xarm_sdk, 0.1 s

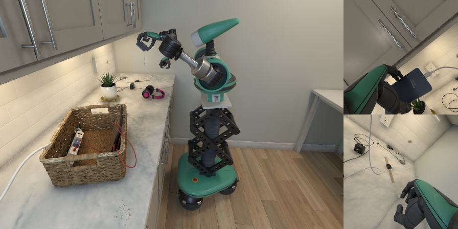R 390 -453 1035, 6 -2 -100, 96 -26 6, 8, tips 17 31 107, 18 64 108, 6 43 74, -10 40 66, -22 39 60. L 500 -88 1296, 69 0 -73, -73 3 -68, 65, tips 15 -5 124, 24 -85 125, 6 -85 125, -10 -43 56, -22 -42 51. Base. Camera 199 1309 1494, 6 -88 -47, -100 -7 1
right.set_servo_cartesian([390.2, -452.6, 1035.2, 176.6, 0.0, 74.9])
right.set_gripper_position(68)
right.move_thumb(17.3, 30.8, 106.7)
right.move_index(18.0, 63.8, 107.8)
right.move_middle(6.2, 43.2, 73.7)
right.move_ring(-10.0, 40.3, 66.2)
right.move_little(-21.6, 39.1, 59.8)
left.set_servo_cartesian([499.8, -87.7, 1296.3, -136.8, 1.4, -91.4])
left.set_gripper_position(579)
left.move_thumb(15.0, -4.6, 124.4)
left.move_index(24.3, -84.9, 125.4)
left.move_middle(6.5, -85.2, 125.4)
left.move_ring(-10.1, -43.3, 55.7)
left.move_little(-21.7, -41.7, 51.1)
base.move(0.0, 0.0, 0.0)

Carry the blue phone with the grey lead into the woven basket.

right.set_servo_cartesian([389.9, -452.1, 1035.8, 176.5, 0.1, 74.9])
right.set_gripper_position(69)
right.move_thumb(17.3, 30.3, 106.7)
right.move_index(18.4, 63.7, 107.8)
right.move_middle(6.1, 43.2, 73.9)
right.move_ring(-10.0, 40.1, 66.0)
right.move_little(-21.2, 39.1, 59.2)
left.set_servo_cartesian([500.3, -81.6, 1296.9, -136.8, 1.4, -91.3])
left.set_gripper_position(448)
left.move_thumb(17.0, -31.9, 122.2)
left.move_index(23.3, -72.0, 124.4)
left.move_middle(5.4, -73.5, 123.0)
left.move_ring(-10.2, -43.6, 55.5)
left.move_little(-21.3, -41.7, 51.1)
base.move(-0.5, -4.3, 0.0)
